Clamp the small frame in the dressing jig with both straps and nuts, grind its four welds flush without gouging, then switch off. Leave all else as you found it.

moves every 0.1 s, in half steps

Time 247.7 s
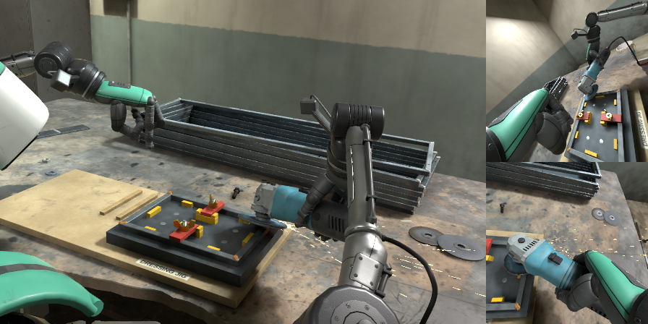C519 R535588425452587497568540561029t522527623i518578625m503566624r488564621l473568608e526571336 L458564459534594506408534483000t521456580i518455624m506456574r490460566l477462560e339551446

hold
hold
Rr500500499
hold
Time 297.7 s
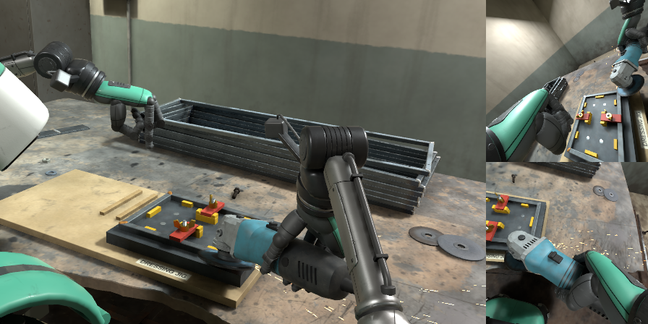C519 R518587389451587491566544562027t524529622i519578624m505564624r488564620l473568609e528573302 L458564459534594506408534483000t521456580i518455624m506456574r490460566l477462560e339551446

hold
R500492497
hold
R500492494
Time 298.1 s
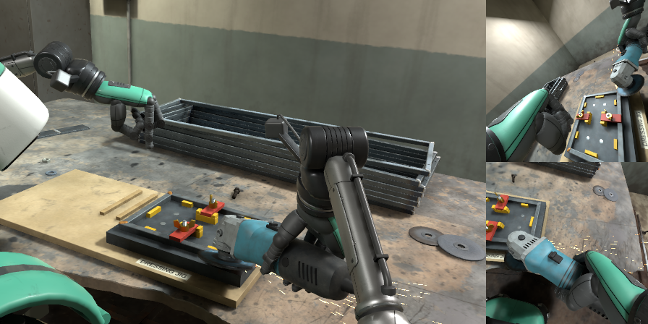C519 R519587389451587491566544562027t524529622i519578624m505564624r488564620l473568609e528573302 L458564459534594506408534483000t521456580i518455624m506456574r490460566l477462560e339551446

R502492493
R502492493
R500492494
R500492494
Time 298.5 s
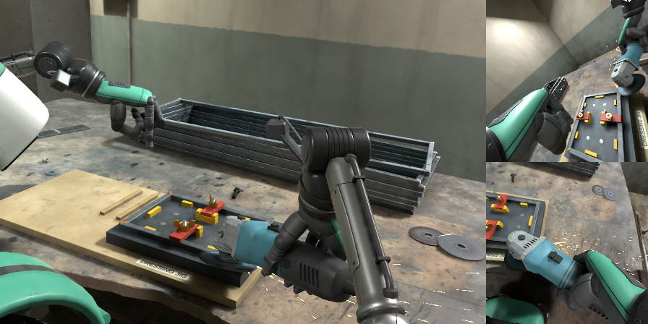C519 R519587388451587491566544562027t524529622i519578624m505564624r488564620l473568609e528573301 L458564459534594506408534483000t521456580i518455624m506456574r490460566l477462560e339551446

Rt502535484i500472494l500498499
hold
hold
Rl500501500
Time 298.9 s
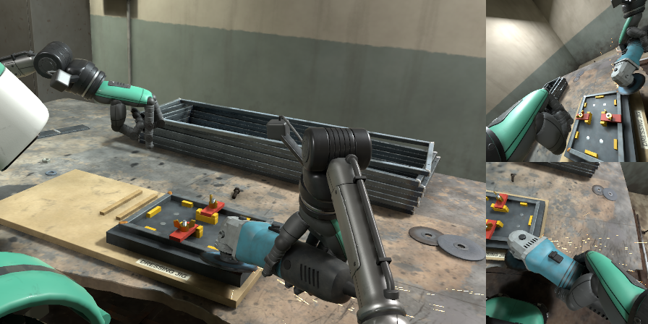C519 R519587387451587491566544562026t524530622i519578624m504564624r488564620l473567609e528573300 L458564459534594506408534483000t521456580i518455624m506456574r490460566l477462560e339551446

hold
hold
R499492498500500500500
hold
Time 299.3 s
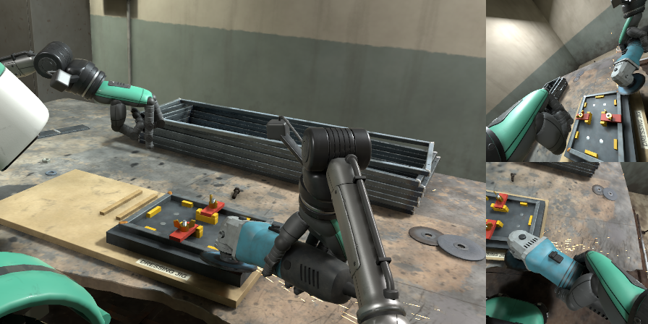C519 R519587387451587491565544562026t524530622i519578624m504564624r488564620l472568609e528573300 L458564459534594506408534483000t521456580i518455624m506456574r490460566l477462560e339551446

Rl501499500
hold
hold
hold
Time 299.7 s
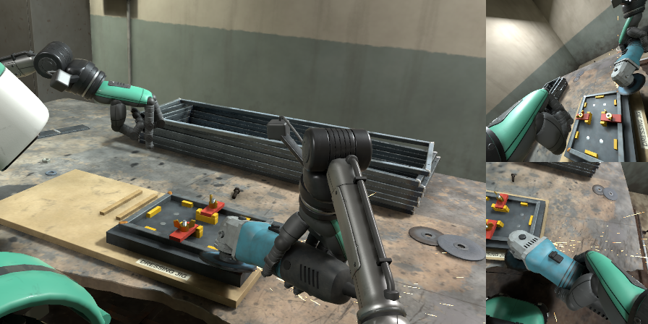C519 R519587387450586491565544562026t524530622i519578624m504564624r488564620l473568609e528573300 L458564459534594506408534483000t521456580i518455624m506456574r490460566l477462560e339551446

R497492500
R496492501
R495492504
hold
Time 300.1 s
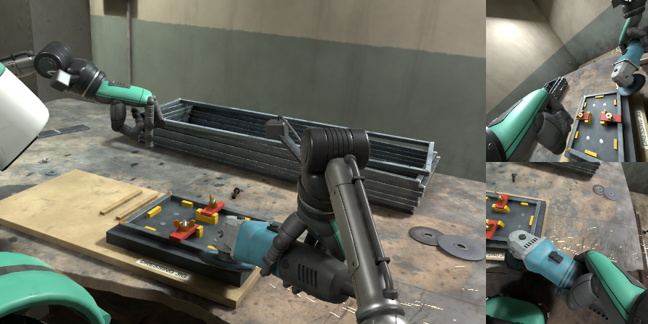C519 R518587388450586491565544562026t524530622i518578624m504564624r488564620l473568609e528573301 L458564459534594506408534483000t521456580i518455624m506456574r490460566l477462560e339551446

R498492504
hold
R498492501
hold
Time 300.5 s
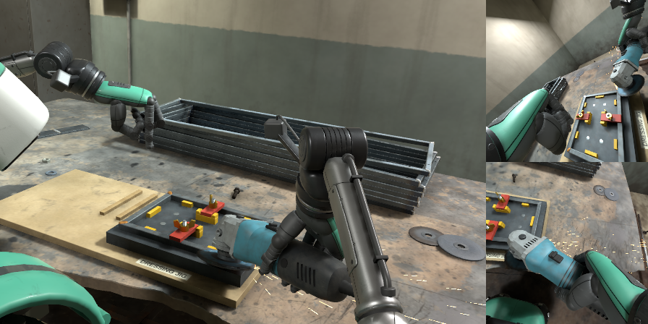C519 R518587389450586491565544562026t524530622i518578624m504564624r488564620l473568609e528573302 L458564459534594506408534483000t521456580i518455624m506456574r490460566l477462560e339551446

hold
hold
hold
hold
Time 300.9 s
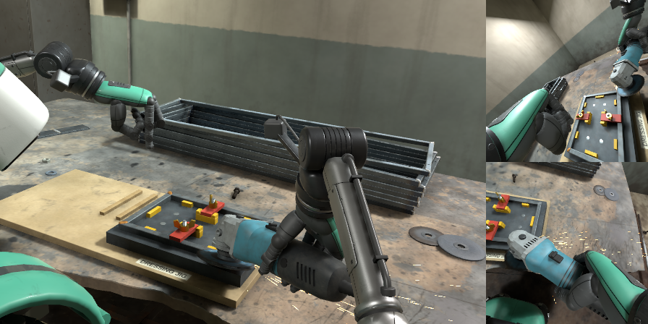C519 R518587389450586491565544562026t524530622i518578624m504564624r488564620l473568609e528573302 L458564459534594506408534483000t521456580i518455624m506456574r490460566l477462560e339551446

hold
hold
hold
hold
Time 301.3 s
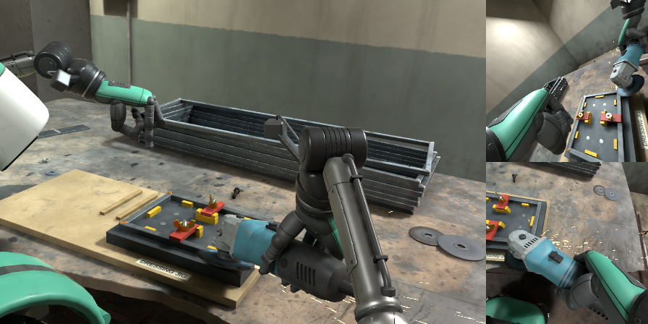C519 R518587389450586491565544562026t524530622i518578624m504564624r488564620l473568609e528573302 L458564459534594506408534483000t521456580i518455624m506456574r490460566l477462560e339551446

hold
hold
R500490497
R500490494
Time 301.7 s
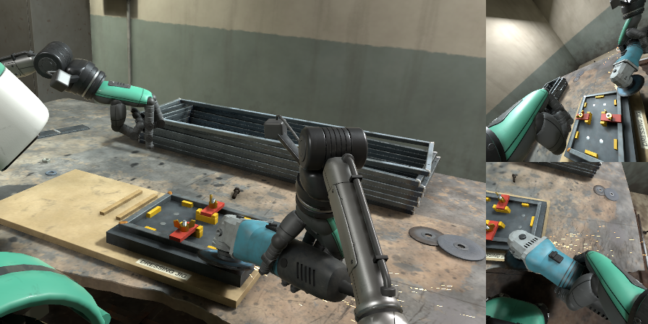C519 R518587389450586491565544562026t524530622i518578624m504564624r488564620l473568609e528573302 L458564459534594506408534483000t521456580i518455624m506456574r490460566l477462560e339551446

R502492493
R502492493
R500492494
R500492494
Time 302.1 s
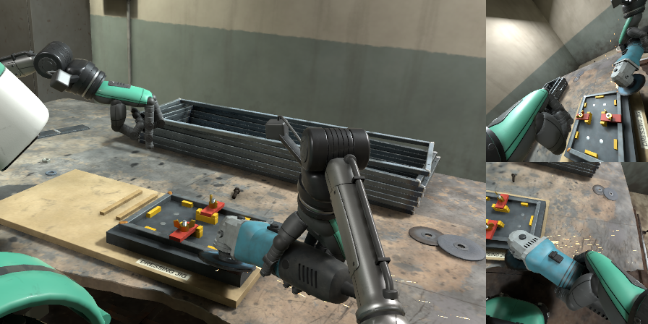C519 R518587387451586491565544562026t524530622i518578624m504564624r488564620l473568609e528573301 L458564459534594506408534483000t521456580i518455624m506456574r490460566l477462560e339551446

hold
hold
hold
hold
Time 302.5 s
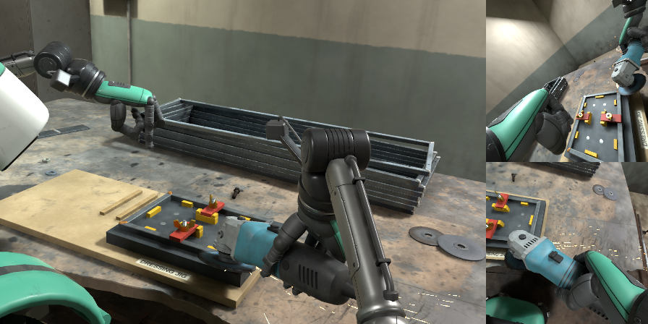C519 R519587387451586491565544562026t524530622i518578624m504564624r488564620l473568609e528573300 L458564459534594506408534483000t521456580i518455624m506456574r490460566l477462560e339551446

hold
hold
hold
hold
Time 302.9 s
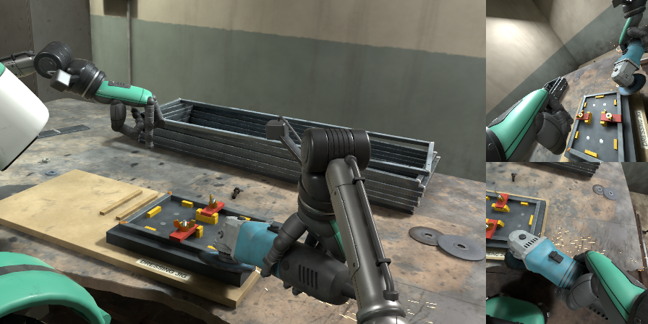C519 R519587387450586491565544562026t524530622i518578624m504564624r488564620l473568609e528573300 L458564459534594506408534483000t521456580i518455624m506456574r490460566l477462560e339551446

hold
hold
hold
R497492500
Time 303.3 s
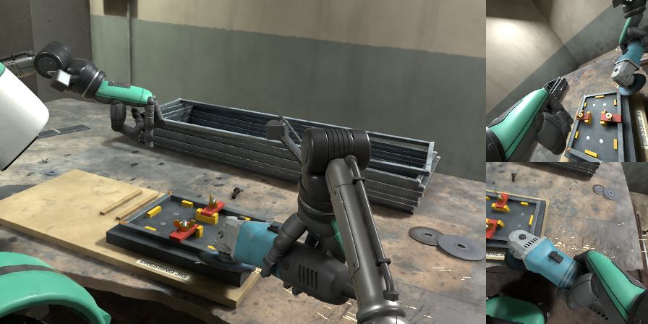C519 R518587387450586491565544562026t524530622i518578624m504564624r488564620l473568609e528573300 L458564459534594506408534483000t521456580i518455624m506456574r490460566l477462560e339551446

R497492503
R495492504
R498490504t501534484m500491496l499500500
R498490504
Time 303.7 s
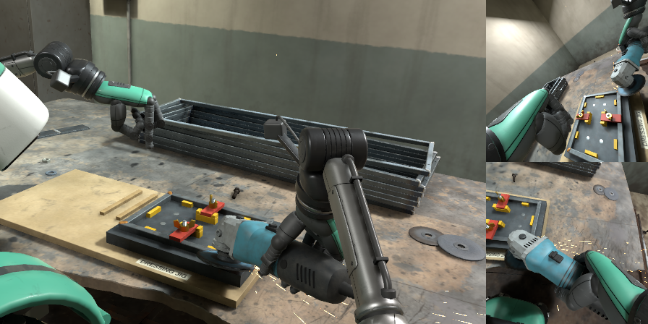C519 R518587388450586491565544562026t524530622i518578624m504564624r488564620l473568609e528573301 L458564459534594506408534483000t521456580i518455624m506456574r490460566l477462560e339551446

hold
R498492501
hold
hold
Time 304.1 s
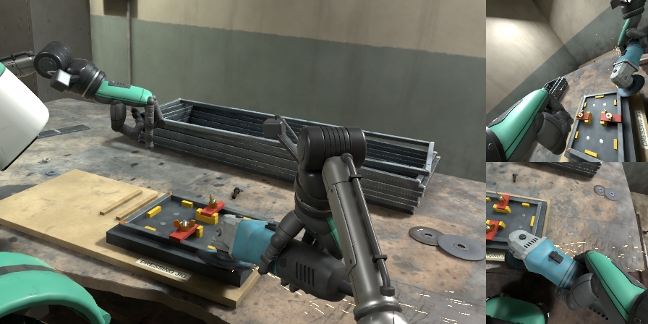C519 R518587389450586491565544562026t524530622i518578624m504564624r488564620l472568609e528574302 L458564459534594506408534483000t521456580i518455624m506456574r490460566l477462560e339551446

hold
hold
Rt501534484l501500500
hold
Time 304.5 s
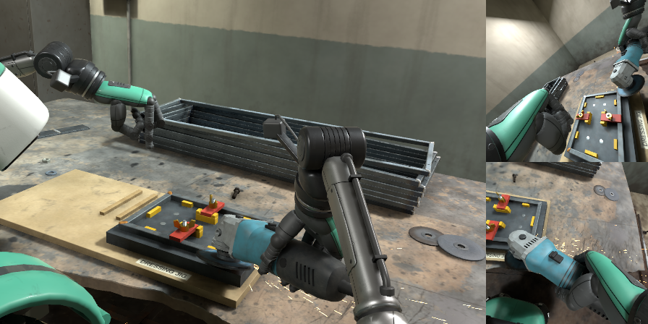C519 R518587389450586491565544562026t524530622i518578624m504564624r488564620l472568609e528574302 L458564459534594506408534483000t521456580i518455624m506456574r490460566l477462560e339551446

hold
hold
hold
hold
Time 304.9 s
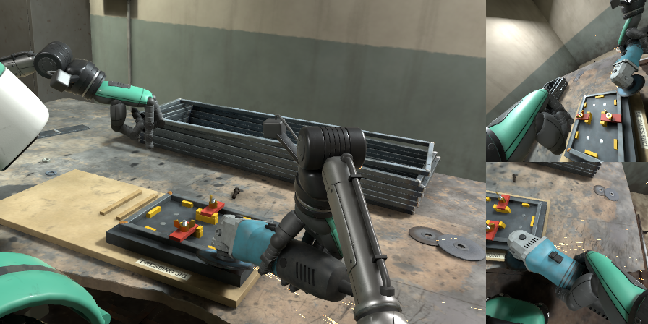C519 R518587389450586491565544562026t524530622i518578624m504564624r488564620l473569609e528574302 L458564459534594506408534483000t521456580i518455624m506456574r490460566l477462560e339551446

hold
R500492497
R500492494
R502492493
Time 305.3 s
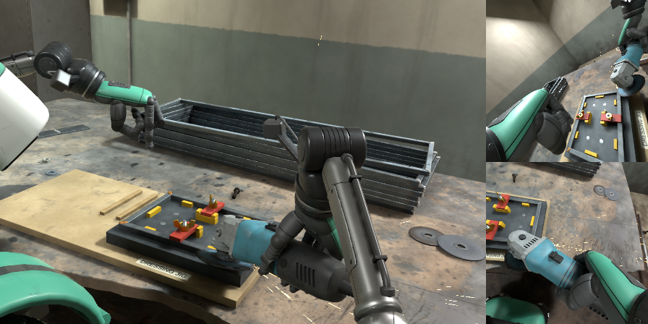C519 R518587388450586491565544562026t524530622i518578624m504564624r488564620l473569609e528573302 L458564459534594506408534483000t521456580i518455624m506456574r490460566l477462560e339551446

R502490493
R502490493
R500492494
hold
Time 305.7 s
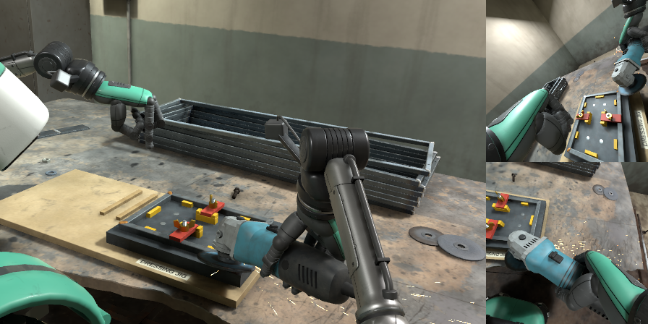C519 R518587387451586491565544562026t523530622i518578624m504564624r488564620l473569609e528573300 L458564459534594506408534483000t521456580i518455624m506456574r490460566l477462560e339551446

hold
hold
hold
hold
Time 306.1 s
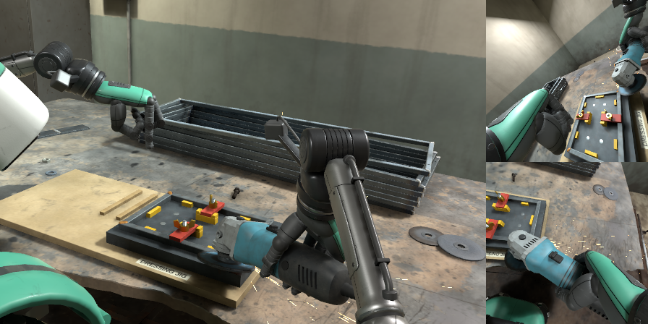C519 R518587387451586491565544562026t523530622i518578624m504564624r488564620l473569609e528573300 L458564459534594506408534483000t521456580i518455624m506456574r490460566l477462560e339551446

hold
hold
hold
hold
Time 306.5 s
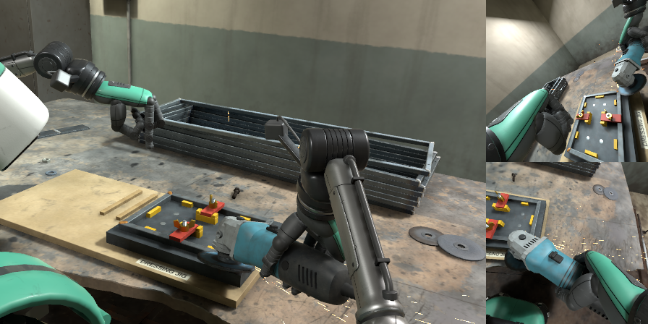C519 R518587387451586491565544562026t523530622i518578624m504564624r488564620l473569609e528573300 L458564459534594506408534483000t521456580i518455624m506456574r490460566l477462560e339551446

hold
hold
hold
R498492501
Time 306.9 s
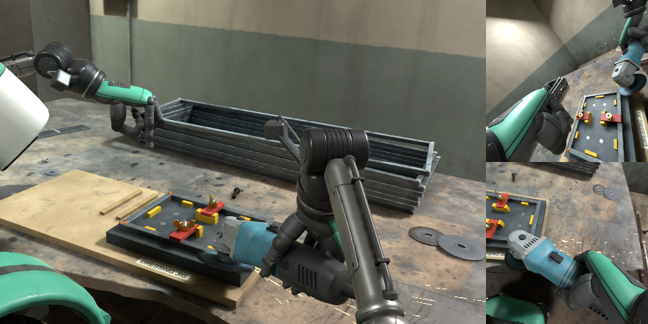C519 R518587387450586491565544562026t523530622i518578624m504564624r488564620l473569609e528573300 L458564459534594506408534483000t521456580i518455624m506456574r490460566l477462560e339551446

R498492504
R498490504
R498490504
hold
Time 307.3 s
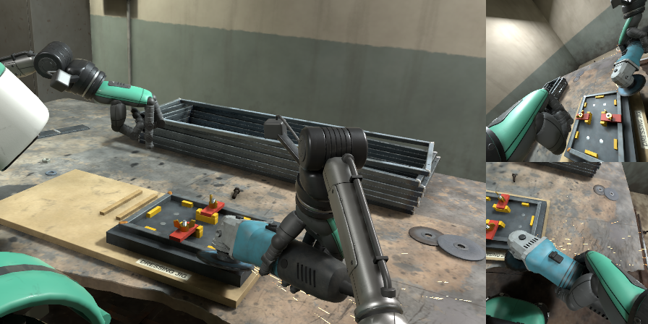C519 R518587388450586491565544562026t523530622i518578624m504564624r488564620l473569609e528573302 L458564459534594506408534483000t521456580i518455624m506456574r490460566l477462560e339551446

R498492501
Re500492497
hold
hold
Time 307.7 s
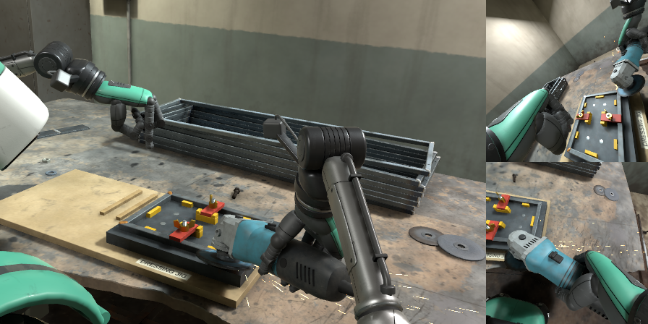C519 R518587389451586491565544562026t524530622i518578624m504564624r488564620l473569609e528572301 L458564459534594506408534483000t521456580i518455624m506456574r490460566l477462560e339551446

R499492498499500498500
R500492500
hold
Rt500534483m501491496l500499500
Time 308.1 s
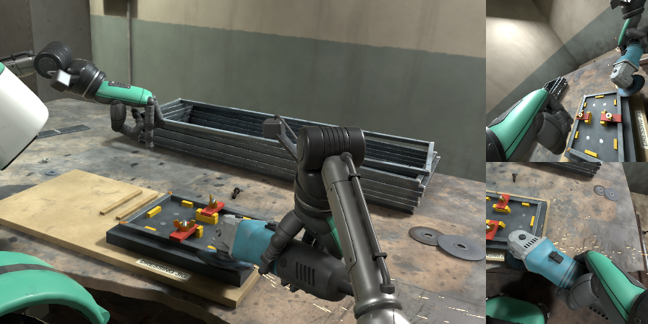C519 R518587389451587491565544562026t523530622i518578624m504564624r488564620l473569609e528573302 L458564459534594506408534483000t521456580i518455624m506456574r490460566l477462560e339551446

hold
R500492497
hold
R500490494
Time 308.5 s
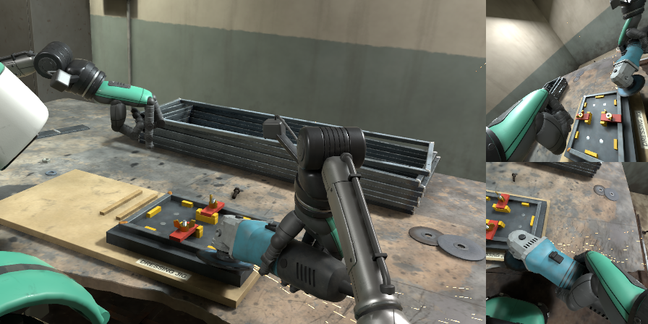C519 R518587389451587491565544562026t523530622i518578624m504564624r488564620l472569609e528573302 L458564459534594506408534483000t521456580i518455624m506456574r490460566l477462560e339551446

R502490493
R501490492
R500492494
R500492494
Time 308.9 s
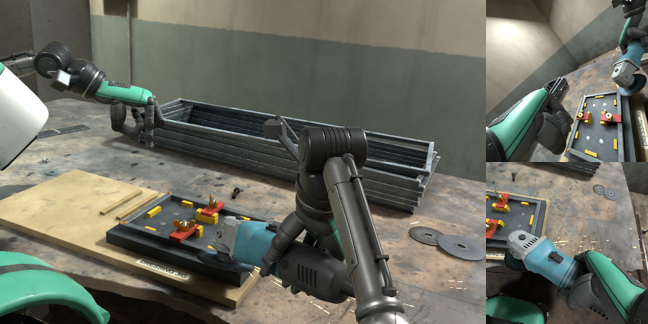C519 R518587387451587491565544562026t523530622i518578624m504564624r488564620l472569609e528572300 L458564459534594506408534483000t521456580i518455624m506456574r490460566l477462560e339551446

hold
hold
hold
hold
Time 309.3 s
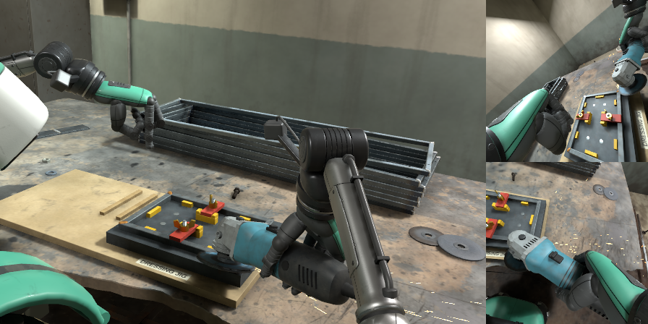C519 R518587387451587491565544562026t523530622i518578624m504564624r488564620l472569609e528572300 L458564459534594506408534483000t521456580i518455624m506456574r490460566l477462560e339551446

hold
hold
hold
hold
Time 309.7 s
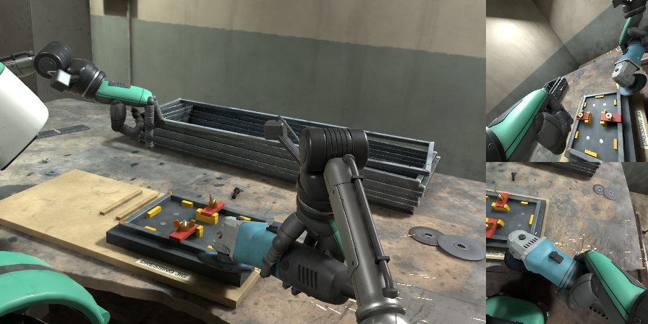C519 R518587387451587491565544562026t523530622i518578624m504564624r488564620l472569609e528572300 L458564459534594506408534483000t521456580i518455624m506456574r490460566l477462560e339551446

hold
hold
hold
R500490500
